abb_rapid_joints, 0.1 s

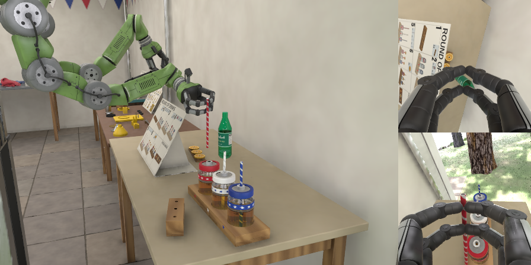R joints -19 11 40 54 71 119 -43, 618 -261 327, 28 -88 -38, -96 -24 -17, 2, tips 18 -10 130, 18 8 131, -18 6 130, -18 -6 129. L joints 11 3 63 75 124 140 -52, 602 309 416, 51 13 -85, 83 21 52, 0, tips 18 7 146, 18 -6 146, -18 -9 146, -18 4 146. Torso joints 837. Base. Camera 223 -1343 543, 31 92 -25, 95 -32 -1
T_ROB_R: MoveAbsJ [-18.6,10.8,40.4,53.9,71.5,118.6,-43.3], vmax, fine, tool0;
T_ROB_R: g_MoveTo 1.6;
T_ROB_R: Set_thumb [18.5,-9.7,130.5];
T_ROB_R: Set_index [18.4,7.9,130.5];
T_ROB_R: Set_middle [-18.4,5.9,129.7];
T_ROB_R: Set_ring [-18.4,-6.3,129.5];
T_ROB_L: MoveAbsJ [11.2,3.0,62.5,75.1,124.2,140.1,-52.2], vmax, fine, tool0;
T_ROB_L: g_MoveTo 0.0;
T_ROB_L: Set_thumb [18.2,7.2,146.1];
T_ROB_L: Set_index [18.4,-5.8,146.2];
T_ROB_L: Set_middle [-18.4,-8.6,146.1];
T_ROB_L: Set_ring [-18.4,4.4,145.7];
Set_torso [836.6];
Set_base [0.0,0.0,0.0];

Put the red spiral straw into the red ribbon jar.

T_ROB_R: MoveAbsJ [-18.4,7.0,41.6,55.3,69.6,112.4,-49.4], vmax, fine, tool0;
T_ROB_R: g_MoveTo 0.0;
T_ROB_R: Set_thumb [18.5,-6.4,128.3];
T_ROB_R: Set_index [18.4,3.3,127.9];
T_ROB_R: Set_middle [-18.4,1.7,127.8];
T_ROB_R: Set_ring [-18.4,-3.1,127.7];
T_ROB_L: Set_thumb [18.2,4.9,145.1];
T_ROB_L: Set_index [18.4,-2.6,144.1];
T_ROB_L: Set_middle [-18.4,-5.2,145.0];
T_ROB_L: Set_ring [-18.4,1.6,144.1];
